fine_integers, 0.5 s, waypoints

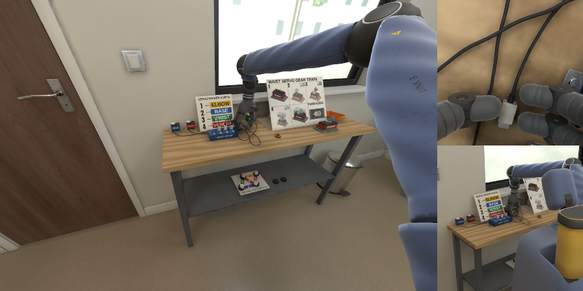R 940 -188 8, -1 3 -100, -48 88 3, 16, tips 0 -20 158, 15 18 160, -15 19 160. Base. Head -2 32. Camera 146 -7 396, 84 -3 -54, -4 -100 0
93994,-18816,841,-7770,30426,523,1581,0,-1980,15819,1517,1837,15992,-1517,1865,15965,0,0,0,-364,5602

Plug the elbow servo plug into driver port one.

94032,-18790,527,-7510,29247,807,1388,0,-1836,15795,1517,1766,16074,-1517,1739,15967,-3,2,1,-374,5611
